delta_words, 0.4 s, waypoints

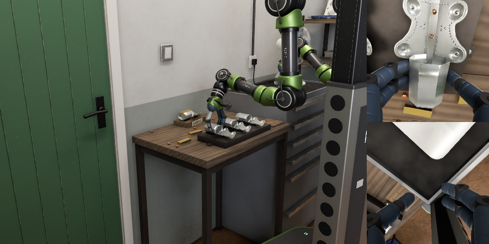R 559 371 1944, 0 100 0, 100 0 4, 39, tips 0 -29 145, 12 28 146, -12 28 146. L 140 495 1601, 0 100 0, -69 -1 -72, 48, tips 0 33 145, 12 -32 146, -12 -32 146. Base. Camera 558, -1 28 96, 100 2 0

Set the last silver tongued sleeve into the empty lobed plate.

R right 0 close 1t500500500i500499500m500499500 L right 0 open 5t500503500i500497500m500497500 B500500500
